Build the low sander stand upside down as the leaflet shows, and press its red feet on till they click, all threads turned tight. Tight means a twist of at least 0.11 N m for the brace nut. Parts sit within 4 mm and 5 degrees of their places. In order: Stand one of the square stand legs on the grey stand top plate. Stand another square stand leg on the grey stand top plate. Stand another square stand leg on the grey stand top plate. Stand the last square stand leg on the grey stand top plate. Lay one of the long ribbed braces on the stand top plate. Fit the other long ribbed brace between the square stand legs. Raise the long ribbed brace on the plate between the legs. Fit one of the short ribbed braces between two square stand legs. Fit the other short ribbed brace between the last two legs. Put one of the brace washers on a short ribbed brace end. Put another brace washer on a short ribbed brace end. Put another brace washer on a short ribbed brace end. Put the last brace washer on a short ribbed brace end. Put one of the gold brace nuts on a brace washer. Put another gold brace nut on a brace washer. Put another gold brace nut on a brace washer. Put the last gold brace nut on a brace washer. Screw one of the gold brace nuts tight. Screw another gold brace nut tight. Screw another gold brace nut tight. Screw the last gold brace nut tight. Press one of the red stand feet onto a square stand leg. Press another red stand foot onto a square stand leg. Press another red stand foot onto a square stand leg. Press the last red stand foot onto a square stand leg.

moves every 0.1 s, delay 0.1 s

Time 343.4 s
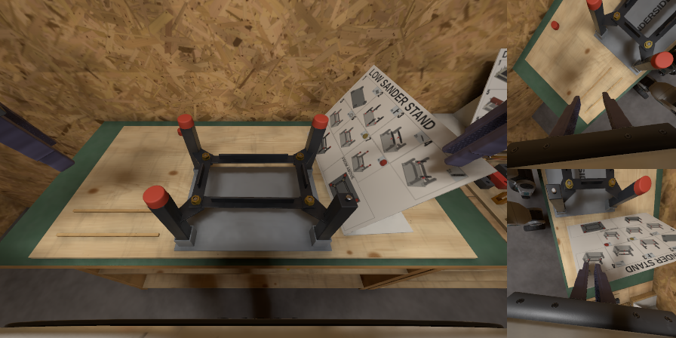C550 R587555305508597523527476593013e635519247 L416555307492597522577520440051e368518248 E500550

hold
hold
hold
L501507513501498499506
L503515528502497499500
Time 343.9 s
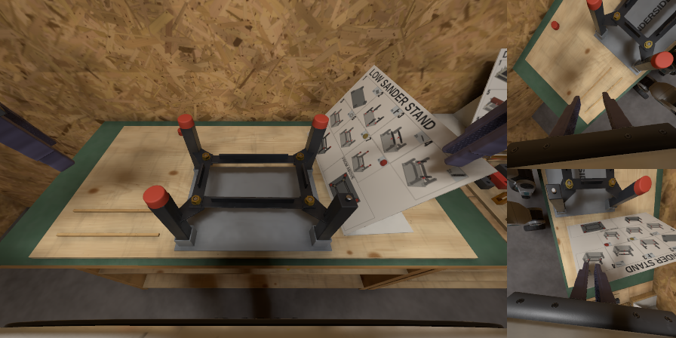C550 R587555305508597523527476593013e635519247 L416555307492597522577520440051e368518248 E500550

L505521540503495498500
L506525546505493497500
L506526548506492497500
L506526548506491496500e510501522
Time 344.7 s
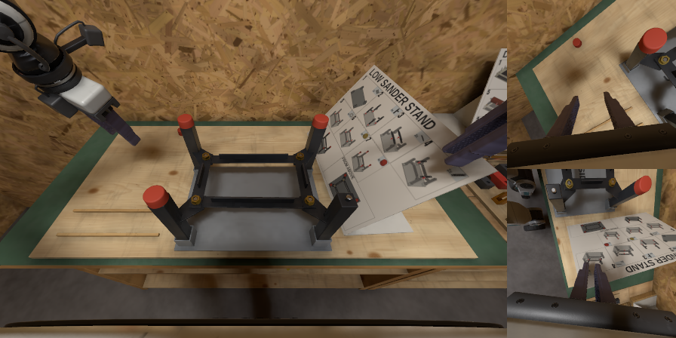C550 R587555305508597523527476593013e635519247 L421575344495594533590519461057e375518266 E500550

L506525549507489494500
L506525549508489494500
L506525550508490493500
L506525550507491493500
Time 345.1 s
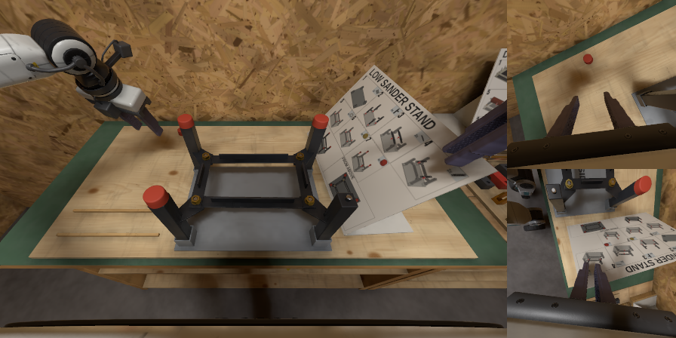C550 R587555305508597523527476593013e635519247 L423587366497591541597514478057e382523277 E500550

L506525549506491494500e525512525
L506525549506491494500
L506524549506492495500
L505524546505494496500
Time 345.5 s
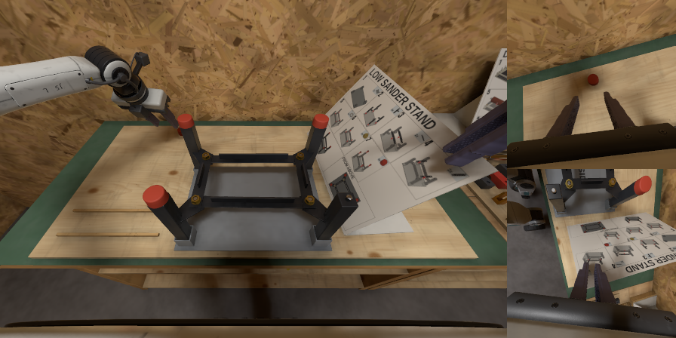C550 R587555305508597523527476593013e635519247 L426598387499588548600505492057e394529288 E500550

L504519537504496496500
L503512525503497498500
L501505513
hold
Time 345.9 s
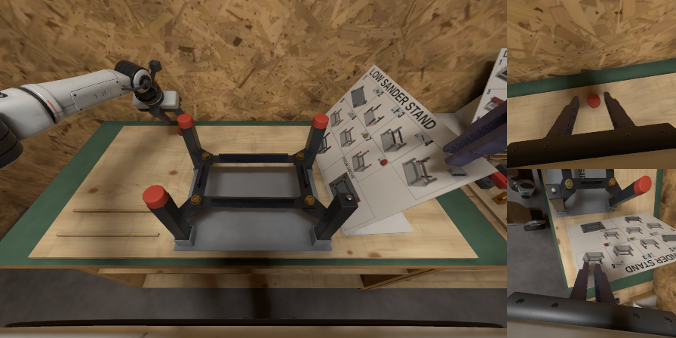C550 R587555305508597523527476593013e635519247 L428607403500586552600500499057e408537297 E500550

hold
hold
L500509500501500499500
L501519499
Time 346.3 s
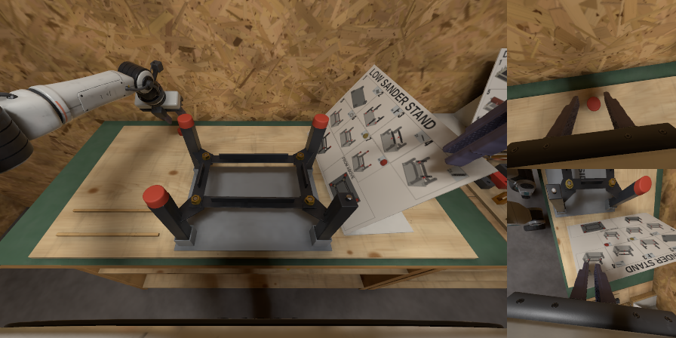C550 R587555305508597523527476593013e635519247 L428607404500585553600500500057e409537297 E500550

L500522499
L500520500
L500515501
L501510500
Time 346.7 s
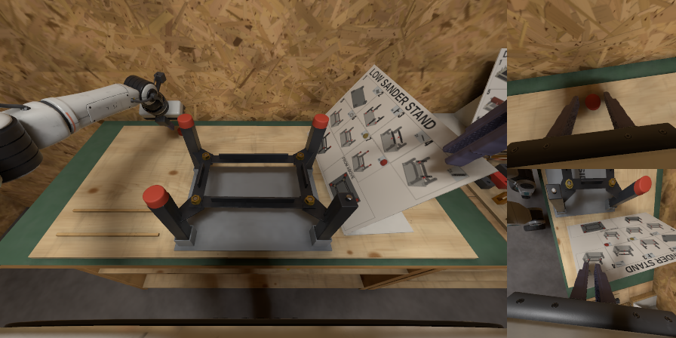C550 R587555305508597523527476593013e635519247 L428615404501585553600499500057e410542297 E500550

hold
hold
hold
L500500500500500500460
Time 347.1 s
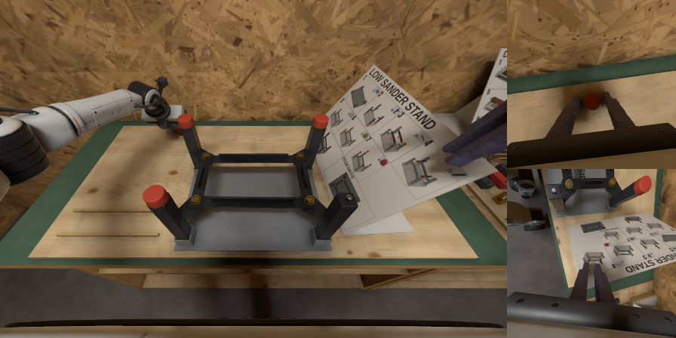C550 R587555305508597523527476593013e635519247 L428618404501585553600499500057e411543297 E500550

L500500500500500500460
L500500500500500500460
hold
L500500500500500500460
L500500500500500500464
hold
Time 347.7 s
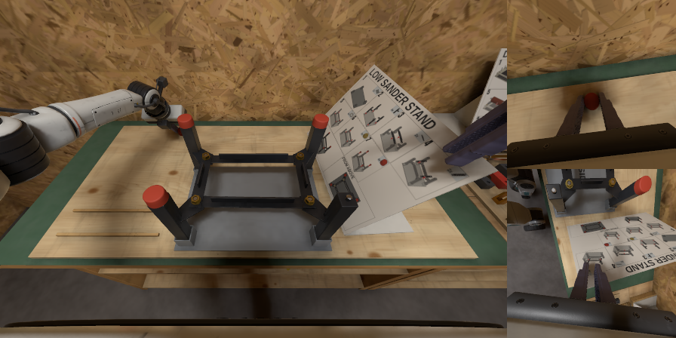C550 R587555305508597523527476593013e635519247 L428618404501585553600499500033e411543297 E500550

hold
L500496500
L500490500
L499481500
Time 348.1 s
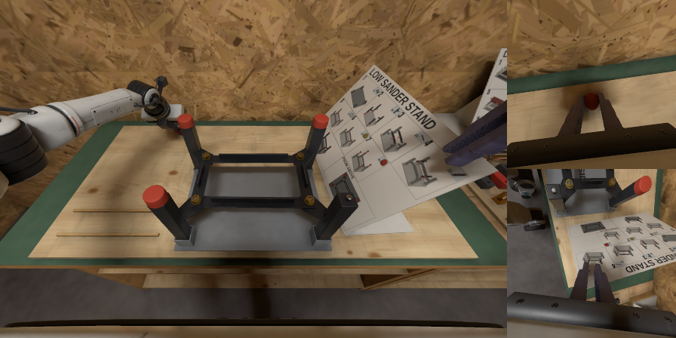C550 R587555305508597523527476593013e635519247 L428618404501585553600499500032e410543297 E500550

L500472500
L500475500
L500487500
hold
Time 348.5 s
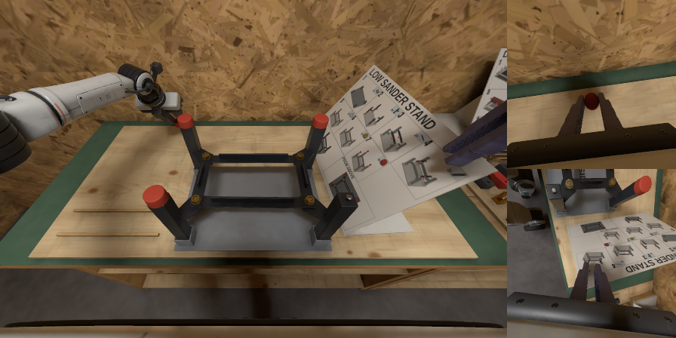C550 R587555305508597523527476593013e635519247 L428607404501585553600499500032e408538297 E500550

hold
hold
L506487493499504501500
L514473485497510502500
L524465476496514502500
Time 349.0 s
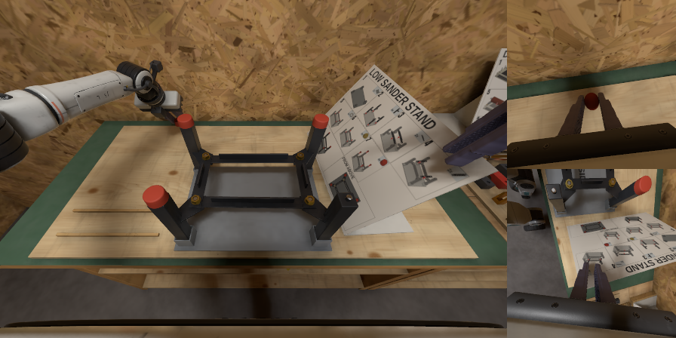C550 R587555305508597522527476593013e635519247 L429605403501585553600500497032e407536296 E500550

L532466468495516502500
L536470463495517502500
L538474461495517501500e490482493
L540477459496517501500e491482492
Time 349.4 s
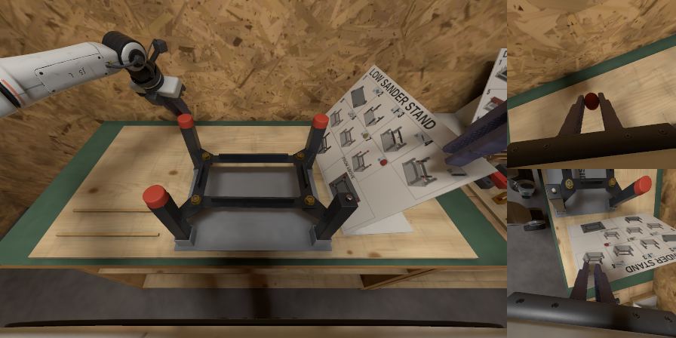C550 R587555305508597523527476593013e635519247 L440592392509588547597503477032e400528292 E500550

L541479458496517500500
L541481458496517500500
L542482458497517500500
L542483458498517500500
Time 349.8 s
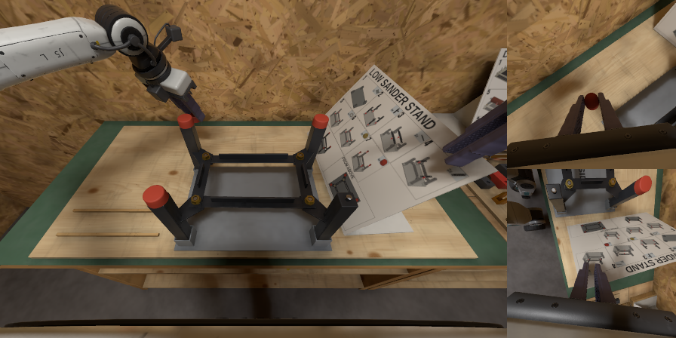C550 R587555305508597522527476593013e635519247 L458581374519590539588502453032e397521290 E500550

L542484458498516499500
L542485458498516499500
L542486457498516499500
L543487457498516498500
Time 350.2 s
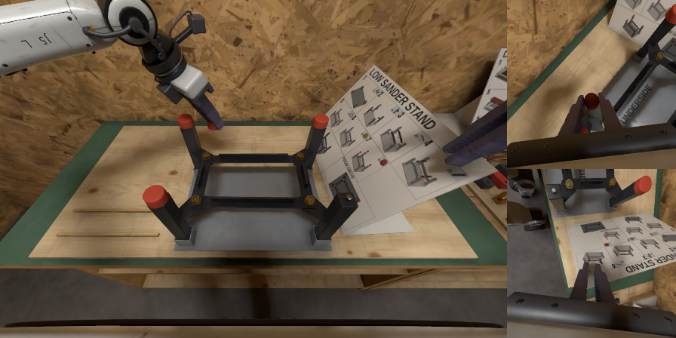C550 R587555305508597523527476593013e635519247 L476574355528591532574501433032e398518290 E500550

L543488457499517498500
L542488457500517498500e514490506
L542489457500516498500e516491507
L543490457500516497500e519496509
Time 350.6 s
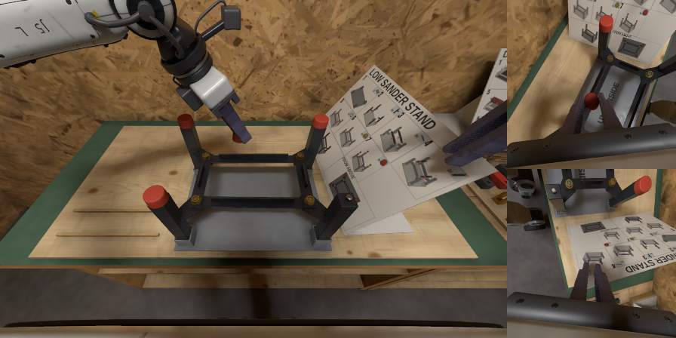C550 R587555305508597523527476593013e635519247 L497567334537590521552499414032e403515292 E500550

L543491458500516497500e520496509
L542492457500516496500
L542493456501516496500
L543494457502517495500
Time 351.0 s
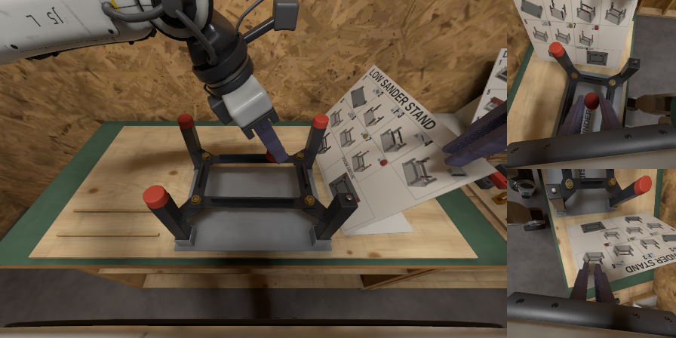C550 R587555305508597522527476593013e635519247 L516563314545589512529498404032e412513296 E500550

L542496458502517495500
L534500465501514496500
L525502475501510496500
L513501487501506497500
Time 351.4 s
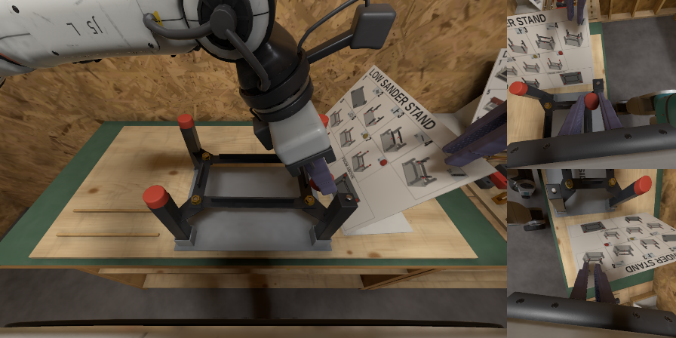C550 R587555305508597523527476593013e635519247 L534562296552586502505500400032e424513300 E500550

L504500496
L500500499
hold
L501501501
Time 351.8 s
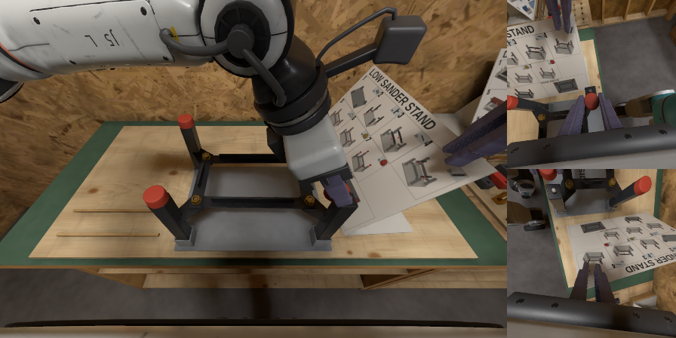C550 R587555305508597523527476593013e635519247 L537562293554584500500500400032e427513300 E500550

L507502501
L514504501
L517504501
L516504501
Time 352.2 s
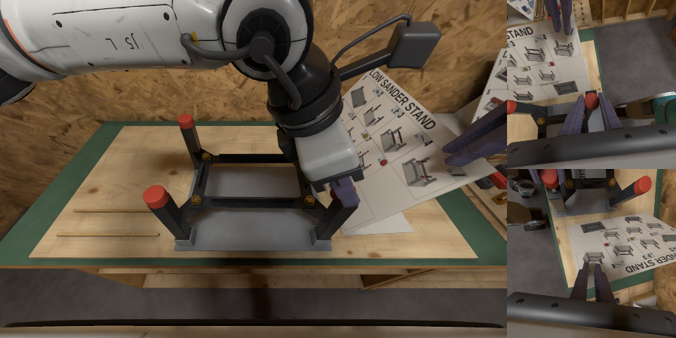C550 R587555305508597523527476593013e635519247 L541563293554584500500500400032e430514301 E500550

L509504501
L503503500
L500503500
L500505500
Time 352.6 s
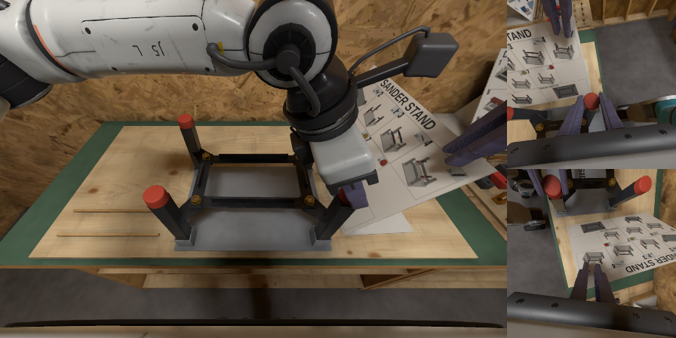C550 R587555305508597523527476593013e635519247 L545565293554584500500500400034e434514302 E500550

L500506500
L499507500
L499505500
hold
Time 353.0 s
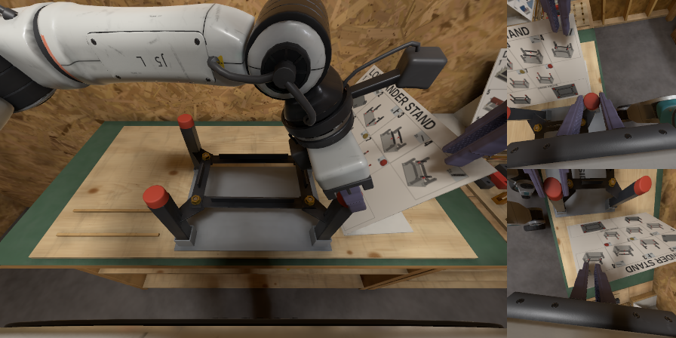C550 R587555305508597523527476593013e635519247 L545567293554584500500501400036e434515302 E500550

hold
L499502500
L499501500500500500514
hold
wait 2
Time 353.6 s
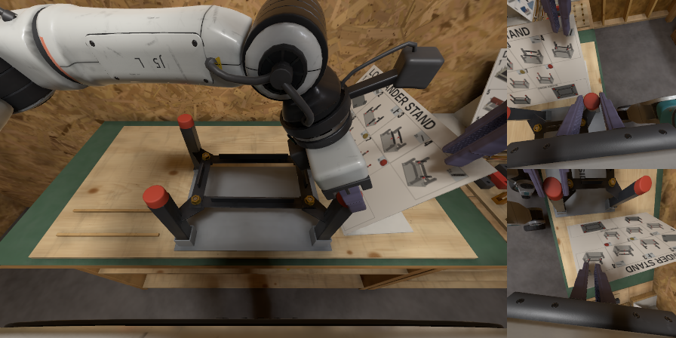C550 R587555305508597523527476593013e635519247 L545567293555584500500500400036e433516302 E500550

L500500500
hold
L501498500
L501492500
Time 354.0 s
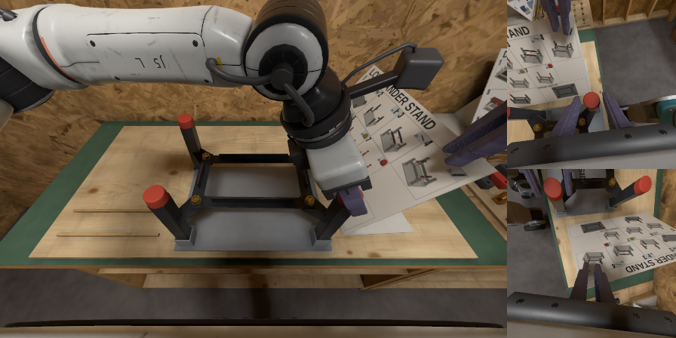C550 R587555305508597523527476593013e635519247 L545567293554584500500500400050e434516302 E500550

L502486500
L502487500
L502491500
L501495500
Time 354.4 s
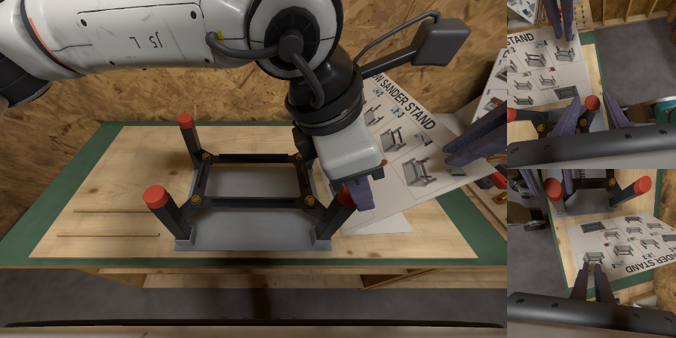C550 R587555305508597523527476593013e635519247 L545563293554584500500500400050e435514302 E500550

hold
L500500500
L500500500500500500463
hold
hold
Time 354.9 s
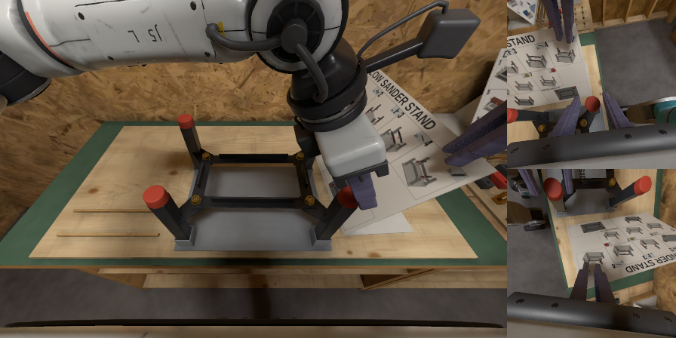C550 R587555305508597523527476593013e635519247 L546561293554584500500500400050e435513301 E500550

hold
hold
hold
L500501500
L500503500
